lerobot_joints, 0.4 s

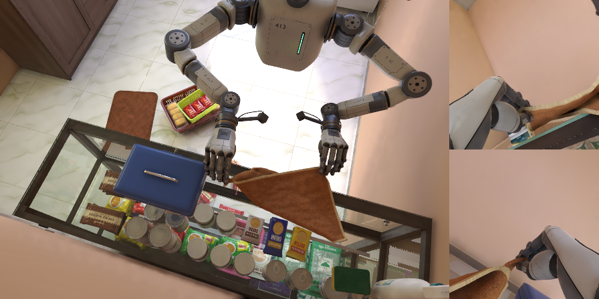R joints 96 34 -97 95 1 -52 96, 654 -59 1124, 79 12 -60, 59 8 80, 0, tips 15 42 125, 21 52 126, 5 45 124, -13 47 121, -28 49 109. L joints 78 64 -114 126 -46 -83 119, 511 216 1029, 92 8 -38, -37 -7 -93, 0, tips 16 -38 125, 22 -52 126, 5 -45 125, -12 -47 122, -27 -49 109. Torso joints 555. Camera 911 46 1949, -38 -14 -91, -29 96 -3
{"right_j1.pos": 95.7, "right_j2.pos": 34.3, "right_j3.pos": -97.2, "right_j4.pos": 95.0, "right_j5.pos": 0.6, "right_j6.pos": -52.1, "right_j7.pos": 96.5, "right_grip.pos": 0, "right_thumb_x.pos": 14.9, "right_thumb_y.pos": 41.5, "right_thumb_z.pos": 124.7, "right_index_x.pos": 21.4, "right_index_y.pos": 52.0, "right_index_z.pos": 126.2, "right_middle_x.pos": 4.9, "right_middle_y.pos": 44.9, "right_middle_z.pos": 124.4, "right_ring_x.pos": -12.5, "right_ring_y.pos": 46.8, "right_ring_z.pos": 121.4, "right_little_x.pos": -27.5, "right_little_y.pos": 48.9, "right_little_z.pos": 109.2, "left_j1.pos": 77.8, "left_j2.pos": 64.1, "left_j3.pos": -113.5, "left_j4.pos": 126.1, "left_j5.pos": -46.2, "left_j6.pos": -83.0, "left_j7.pos": 118.6, "left_grip.pos": 0, "left_thumb_x.pos": 16.2, "left_thumb_y.pos": -38.3, "left_thumb_z.pos": 124.9, "left_index_x.pos": 22.5, "left_index_y.pos": -51.8, "left_index_z.pos": 126.1, "left_middle_x.pos": 4.8, "left_middle_y.pos": -45.3, "left_middle_z.pos": 124.6, "left_ring_x.pos": -12.4, "left_ring_y.pos": -47.4, "left_ring_z.pos": 122.0, "left_little_x.pos": -27.1, "left_little_y.pos": -48.8, "left_little_z.pos": 109.5, "t1.pos": 554.6}

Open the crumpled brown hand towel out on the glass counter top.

{"right_j1.pos": 103.8, "right_j2.pos": 37.7, "right_j3.pos": -94.1, "right_j4.pos": 103.1, "right_j5.pos": 15.9, "right_j6.pos": -57.2, "right_j7.pos": 86.9, "right_grip.pos": 1, "right_thumb_x.pos": 21.2, "right_thumb_y.pos": 82.6, "right_thumb_z.pos": 100.3, "right_index_x.pos": 18.4, "right_index_y.pos": 26.1, "right_index_z.pos": 113.2, "right_middle_x.pos": 4.9, "right_middle_y.pos": 35.8, "right_middle_z.pos": 118.8, "right_ring_x.pos": -12.5, "right_ring_y.pos": 47.0, "right_ring_z.pos": 121.1, "right_little_x.pos": -27.7, "right_little_y.pos": 49.2, "right_little_z.pos": 109.1, "left_j1.pos": 100.8, "left_j2.pos": 79.4, "left_j3.pos": -105.6, "left_j4.pos": 138.4, "left_j5.pos": -5.4, "left_j6.pos": -61.9, "left_j7.pos": 98.6, "left_grip.pos": 0, "left_thumb_x.pos": 21.0, "left_thumb_y.pos": -80.5, "left_thumb_z.pos": 99.9, "left_index_x.pos": 17.8, "left_index_y.pos": -26.1, "left_index_z.pos": 112.9, "left_middle_x.pos": 5.7, "left_middle_y.pos": -36.0, "left_middle_z.pos": 118.6, "left_ring_x.pos": -12.4, "left_ring_y.pos": -47.4, "left_ring_z.pos": 122.0, "left_little_x.pos": -27.5, "left_little_y.pos": -49.2, "left_little_z.pos": 109.4, "t1.pos": 554.3}
